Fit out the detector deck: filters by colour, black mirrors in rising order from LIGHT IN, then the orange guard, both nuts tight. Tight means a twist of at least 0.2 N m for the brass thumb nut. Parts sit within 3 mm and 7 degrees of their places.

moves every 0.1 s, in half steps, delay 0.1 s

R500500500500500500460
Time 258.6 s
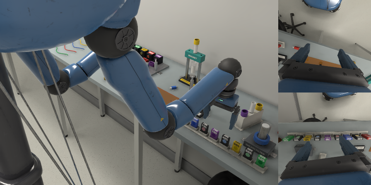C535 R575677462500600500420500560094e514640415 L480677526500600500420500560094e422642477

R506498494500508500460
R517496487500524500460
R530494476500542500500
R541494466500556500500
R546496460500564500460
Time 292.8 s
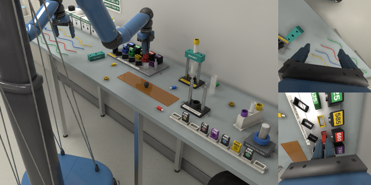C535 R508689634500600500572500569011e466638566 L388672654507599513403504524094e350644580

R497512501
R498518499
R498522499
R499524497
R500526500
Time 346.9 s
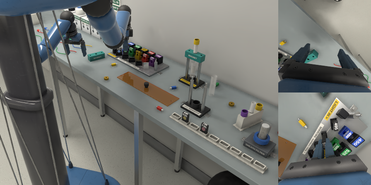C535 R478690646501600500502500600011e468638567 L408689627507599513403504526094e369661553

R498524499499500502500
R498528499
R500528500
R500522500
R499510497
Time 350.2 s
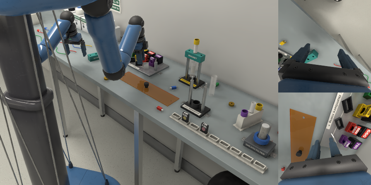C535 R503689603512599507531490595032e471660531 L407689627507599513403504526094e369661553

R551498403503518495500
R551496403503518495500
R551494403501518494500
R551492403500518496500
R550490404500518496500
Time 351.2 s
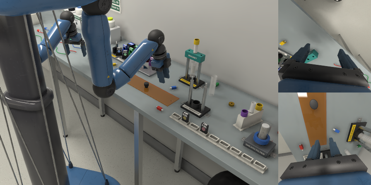C535 R533684546523597506561481577032e461665503 L407689627507599513403504526094e369661553

R550486404500518496500
R553484404500518496500
R555480405500518496500
R556480407501518498500
R556482410501518498500
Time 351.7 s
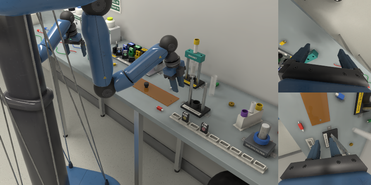C535 R547680520526596503573478565032e465665504 L407689627507599513403504526094e369661553

R548496424500514500500
R532514449500508500500
R518520473498504499500
R506510490
hold
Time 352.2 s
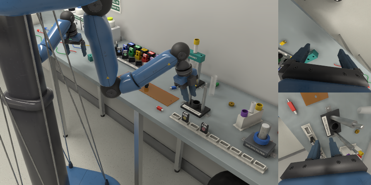C535 R555682508527596501577478560032e470664503 L408689626507599513403504526094e369661553

hold
R502500501
R502496501 L500494500
R500482500e500482500 L500482500e500482500
R500466500e498464499 L500466500e500464500
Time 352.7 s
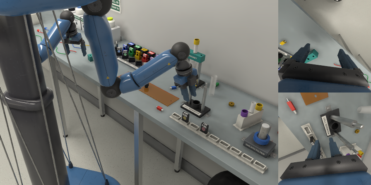C535 R555680508527596501577478560032e470663503 L408687627507599513403504526094e369659553

R500460500e497456501 L500460500e499456497
R498466499e497464501 L498468499e499464497
R498480499e498480499 L498482499e498480499
L500494500
hold
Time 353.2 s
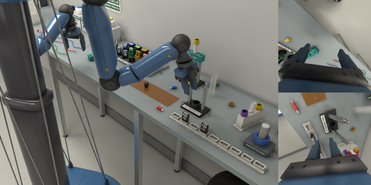C535 R555673508527596501577478560032e470655503 L407680626507599513403504526094e369652553

hold
hold
hold
B498503503
B492511512
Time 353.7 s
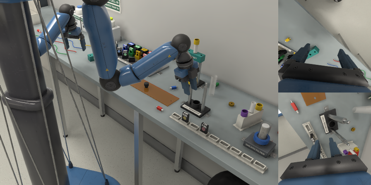C535 R555673508527596501577478560032e470655503 L407680627507599513403504526094e369652553

B485522522
R492494498 B480530529
B478532532
B479530531
B484524524
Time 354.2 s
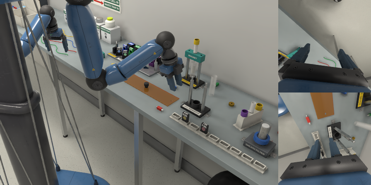C535 R535672517527596504570477568032e452655503 L375680619506599514401504515094e346652542

B491513514
hold
hold
hold
hold
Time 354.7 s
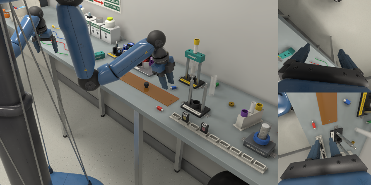C535 R533673520526596505569478569032e448655503 L371680618505599514401503513094e341652540

hold
hold
hold
hold
hold
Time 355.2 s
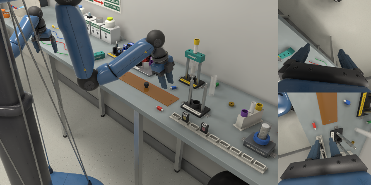C535 R531672519527596505568478569032e448655503 L369680617506599514401504512094e341652540

hold
R509506489500500504500
R518512473498500508500
R532522456497500512500
R545532445498500515500
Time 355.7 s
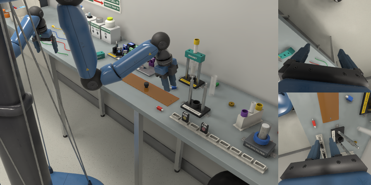C535 R536676514521598504570483570032e453655503 L369680617506599514401504512094e341652540

R552536438496500519500
R551536435494500519500
R547534439495502518500
R538534446497502517500
R523532465497500512500
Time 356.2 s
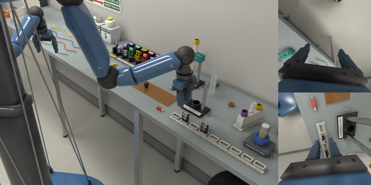C535 R549686497503600500572498569032e471650500 L370680617505599514401504512094e341652540

R511530485
R503518495
R500506500500500500500
hold
R500498500
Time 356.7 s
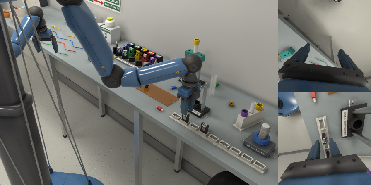C535 R550690496500600500572500570032e473649500 L369680617505599514401504512094e341652540

hold
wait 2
R498514499
R498528499
R498532499
R499528497
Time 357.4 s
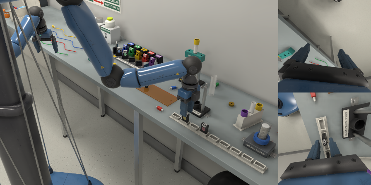C535 R550694495500600500572500570032e471650500 L369680617505599514401504512094e341652540

R499518497
hold
hold
R500498500500502500468
hold
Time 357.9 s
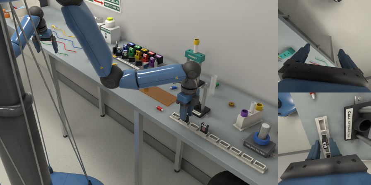C535 R550698495500600500572500570032e471650500 L369680617505599514401504512094e341652540

hold
hold
hold
hold
hold
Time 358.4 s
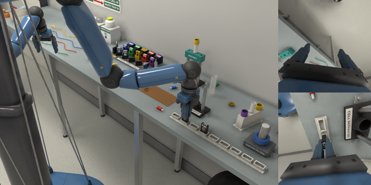C535 R550698495500600500572500569011e471650500 L369680617505599514401504512094e341652540

hold
R499496502
R498478503
R495460509500498500500
R481458537500492500500
R465468570501488498500
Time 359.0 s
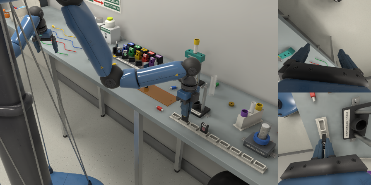C535 R550693496500600500572500569011e471650500 L369680617505599514401504512094e341652540

R456482588501486498500
R455494594501486498500
R457502595501484498500
R457504595501484498500
R459502596502484501500
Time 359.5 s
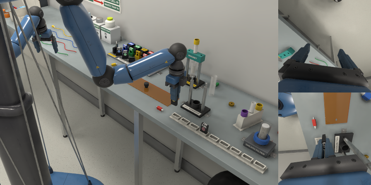C535 R537689522503600500561499579011e460653507 L369680618505599514401504512094e341652540

R460500594502484501500
R460500594501486498500
R459500596501486498500
R460498597502484501500
R460498597502484501500
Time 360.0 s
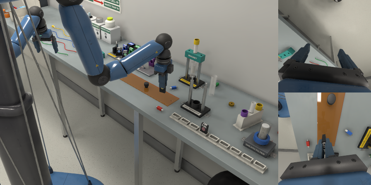C535 R525689548503600500548498587011e457653512 L369680617505599514401504512094e341652540

R460496597500484500500
R459496596499484502500
R459494596501484503500
R459494596502486501500
R459494596502486501500
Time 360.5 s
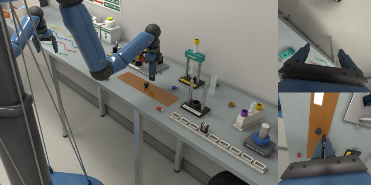C535 R515688572502600500536499593011e458652520 L369680617505599514401504512094e341652540

R459492596499484502500
R459492596499484502500
R461494595502484501500
R461494595502484501500
R459492596502484501500
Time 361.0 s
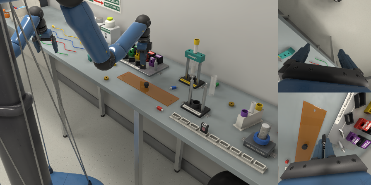C535 R503687599502600500522500598011e460647534 L369680617505599514401504512094e341652540

R459492596499486502500
R460494594499486502500
R462498594502484501500
R465506588502486501500
R474518561502490501500
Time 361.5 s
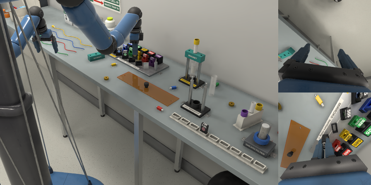C535 R491686629500600499506501600011e461633557 L369680618505599514401504512094e341652540

R487526531502494501500
R496518511
R501504503
hold
hold
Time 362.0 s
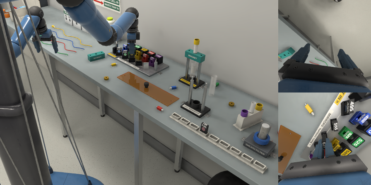C535 R488690635500600500502500600011e460631561 L369680618505599514401504512094e341652540

hold
R500510500
R500522500
R500526500501500498500
R501526498
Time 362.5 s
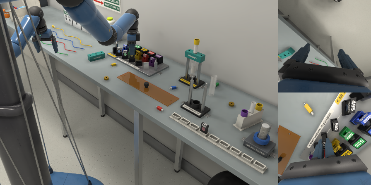C535 R488693635500600499502501600011e460631561 L369680618505599514401504512094e341652540

R500524500
R500520500
R498510499
R499502497
R498500499
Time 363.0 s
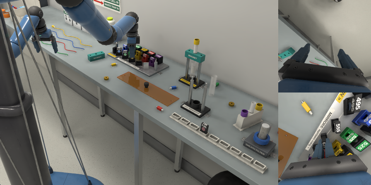C535 R488696635501600501502499600011e460631560 L369680617505599514401504512094e341652540

hold
hold
R499500497
hold
hold
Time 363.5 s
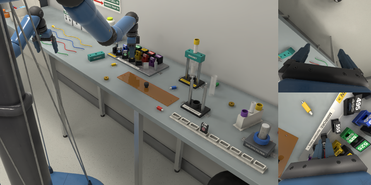C535 R488696635501600500502500600011e460631560 L369680617505599514401504512094e341652540

R500500500499500502513
hold
hold
hold
R500496500
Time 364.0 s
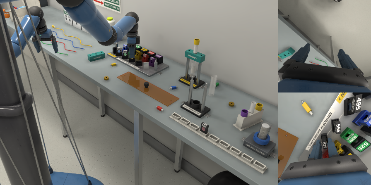C535 R488696635500600500502500600024e461631561 L369680617505599514401504512094e341652540

R501478498
R504458493500500500508
R517450466499504497500
R532456436499510497500
R542474415500512500500
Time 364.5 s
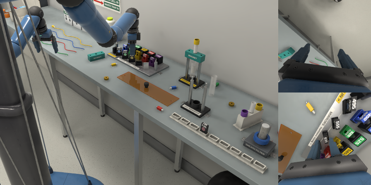C535 R491687630501600500504500600032e461635555 L369680618505599514401504512094e341652540

R547490407501512498500
R549500403501514498500
R547502402498514499500
R546500404499514497500
R548500405499514497500
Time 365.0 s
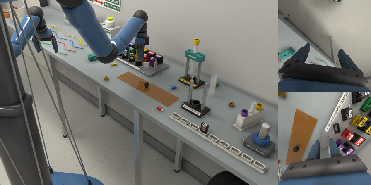C535 R504685605502600501517499599032e461646536 L369680617505599514401504512094e341652540

R548500405501514498500
R548500405501514498500
R548500405499514497500
R548500405499514497500
R548500405501512498500
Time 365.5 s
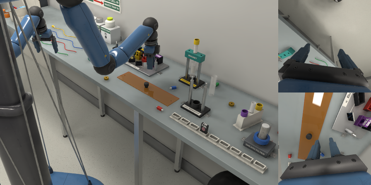C535 R517685578504600502530497595032e461651522 L369680617505599514401504512094e341652540

R548498405501512498500
R545498406498514499500
R545498406498514499500
R546496404501514498500
R546496404501514498500
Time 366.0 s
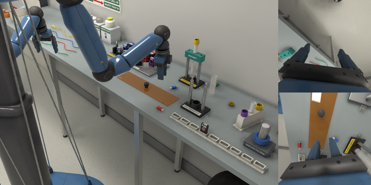C535 R530685552505600502542496591032e461652513 L369680617505599514401504512094e341652540

R545496406500514500500
R545494406500514500500
R545496406497512501500
R546496404497512501500
R548496405499514502500
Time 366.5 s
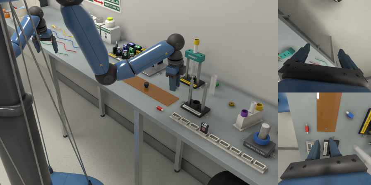C535 R543684526505600502553496585032e467651507 L369680617505599514401504512094e341652540

R545500406499514502500
R545500406499514502500
R548500405498514503500
R548500405498514503500
R547502407499514502500
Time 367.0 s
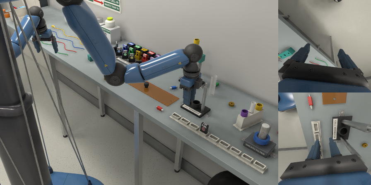C535 R556684499503600501564498577032e479646500 L369680617505599514401504512094e341652540

R543508409499512502500
R543514414498512503500
R530524439497508501500
R516528468498504499500
R505518487
